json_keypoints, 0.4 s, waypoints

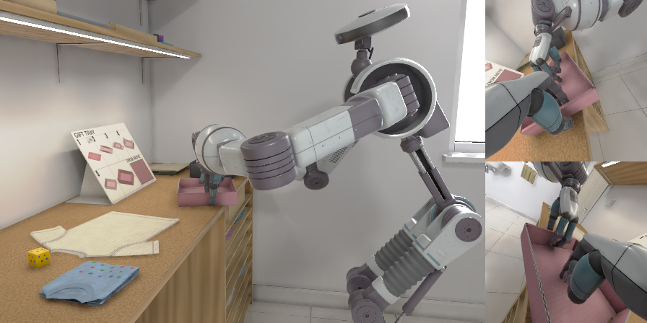R 695 -87 19, 10 28 -95, 36 88 30, 0, tips 30 55 100, 28 51 149, 8 54 93. L 656 48 28, 0 -1 -100, -27 96 -1, 28, tips 21 -37 153, 29 -85 155, 5 -85 155. Base. Camera 310 1510 428, 16 -97 -17, -99 -16 0
{"right": {"points": [682.7, -121.3, 133.7, 691.6, -96.0, 16.3, 698.9, -78.4, 22.4], "thumb": [29.6, 54.8, 99.7], "index": [28.2, 50.9, 149.3], "middle": [8.3, 54.4, 93.3]}, "left": {"points": [655.5, 48.9, 148.4, 648.9, 71.4, 28.2, 662.2, 25.0, 28.5], "thumb": [21.1, -36.7, 153.0], "index": [29.5, -85.3, 154.8], "middle": [5.4, -85.3, 154.5]}, "base": [0.0, 0.0, 0.000]}

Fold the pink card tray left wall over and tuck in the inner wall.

{"right": {"points": [682.5, -121.2, 121.0, 691.2, -96.9, 3.4, 698.4, -79.3, 9.2], "thumb": [29.6, 55.0, 99.4], "index": [29.0, 41.6, 145.1], "middle": [8.2, 53.9, 94.0]}, "left": {"points": [655.7, 54.0, 149.1, 650.7, 70.0, 29.1, 660.0, 37.8, 29.1], "thumb": [21.3, -41.7, 153.0], "index": [29.4, -84.3, 154.8], "middle": [5.5, -85.3, 154.0]}, "base": [-0.1, 0.0, 0.000]}
